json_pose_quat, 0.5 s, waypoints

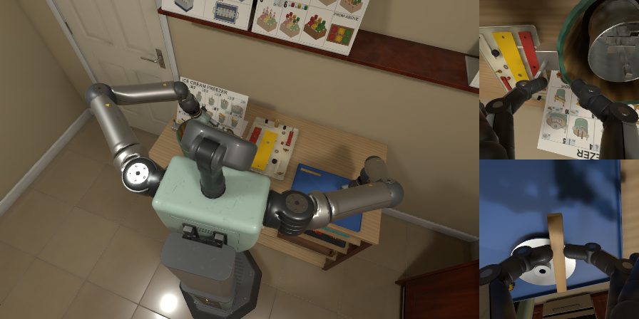R 458 -593 56, -4 0 -100, -36 -93 2, 10, tips 0 -16 128, 23 91 138, 0 12 131, -23 91 137. L 533 189 269, 16 -28 -95, 29 93 -22, 27, tips 0 23 145, 23 -103 129, 0 -21 146, -23 -99 132. Base. Camera -242 -131 1327, 52 10 -85, 24 -97 3
{"right": {"position": [0.458, -0.593, 0.056], "rotation": [0.006, 0.983, -0.181, -0.021], "gripper": 0.010, "thumb": [0.000, -0.016, 0.128], "index": [0.023, 0.091, 0.138], "middle": [0.000, 0.012, 0.131], "ring": [-0.023, 0.091, 0.137]}, "left": {"position": [0.533, 0.189, 0.269], "rotation": [0.102, 0.135, 0.977, -0.127], "gripper": 0.027, "thumb": [0.000, 0.023, 0.145], "index": [0.023, -0.103, 0.129], "middle": [0.000, -0.021, 0.146], "ring": [-0.023, -0.099, 0.132]}, "base": [0.000, 0.000, 0.000]}

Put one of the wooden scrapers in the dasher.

{"right": {"position": [0.473, -0.487, 0.106], "rotation": [-0.093, 0.948, -0.299, -0.056], "gripper": 0.000, "thumb": [0.000, -0.014, 0.128], "middle": [0.000, 0.009, 0.129]}, "left": {"position": [0.487, 0.085, 0.249], "rotation": [0.221, 0.152, 0.921, -0.282], "index": [0.023, -0.103, 0.128], "middle": [0.000, -0.021, 0.147], "ring": [-0.023, -0.103, 0.128]}}
